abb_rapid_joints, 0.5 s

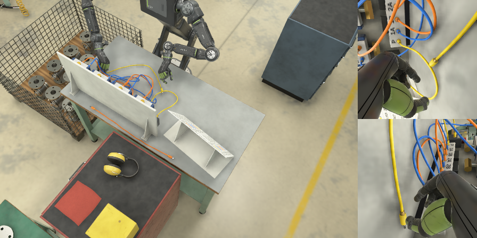R joints 83 46 -120 93 33 -4 -5, 561 -156 843, 67 -1 -74, 1 100 0, 17, tips 15 24 124, 15 69 126, 7 44 74, -10 40 66, -21 39 59. L joints 31 55 -75 134 -13 -98 37, 378 282 866, 24 70 -67, -95 32 0, 17, tips 15 -24 124, 15 -70 125, 6 -44 74, -10 -40 66, -21 -39 59. Torso joints 445. Base. Camera 1389 955 2550, -42 -24 -88, -54 84 3
T_ROB_R: MoveAbsJ [83.4,45.6,-120.0,93.0,32.8,-3.6,-4.9], vmax, fine, tool0;
T_ROB_R: g_MoveTo 17.5;
T_ROB_R: Set_thumb [15.0,23.9,124.1];
T_ROB_R: Set_index [15.5,69.3,125.6];
T_ROB_R: Set_middle [6.5,43.5,74.1];
T_ROB_R: Set_ring [-10.0,40.1,65.9];
T_ROB_R: Set_little [-21.3,39.0,59.4];
T_ROB_L: MoveAbsJ [31.4,55.0,-74.7,134.0,-13.2,-98.0,37.2], vmax, fine, tool0;
T_ROB_L: g_MoveTo 17.3;
T_ROB_L: Set_thumb [15.2,-24.2,124.2];
T_ROB_L: Set_index [15.1,-69.6,125.2];
T_ROB_L: Set_middle [6.5,-43.5,73.8];
T_ROB_L: Set_ring [-10.2,-40.4,66.0];
T_ROB_L: Set_little [-21.1,-39.0,59.4];
Set_torso [444.5];
Set_base [0.0,0.0,0.0];

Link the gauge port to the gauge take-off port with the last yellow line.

T_ROB_R: MoveAbsJ [87.4,40.6,-126.8,84.8,35.7,3.3,-2.5], vmax, fine, tool0;
T_ROB_R: g_MoveTo 17.8;
T_ROB_R: Set_thumb [15.7,23.7,124.0];
T_ROB_R: Set_index [15.7,69.3,124.8];
T_ROB_R: Set_middle [6.5,43.6,74.2];
T_ROB_R: Set_ring [-10.0,40.0,65.8];
T_ROB_R: Set_little [-21.0,39.1,59.2];
T_ROB_L: MoveAbsJ [31.4,55.1,-74.7,134.1,-13.2,-98.0,37.2], vmax, fine, tool0;
T_ROB_L: g_MoveTo 17.4;
T_ROB_L: Set_thumb [15.2,-23.9,124.2];
T_ROB_L: Set_index [14.9,-69.8,125.1];
T_ROB_L: Set_middle [6.4,-43.7,73.6];
T_ROB_L: Set_ring [-10.2,-40.6,65.5];
T_ROB_L: Set_little [-20.8,-38.9,59.4];
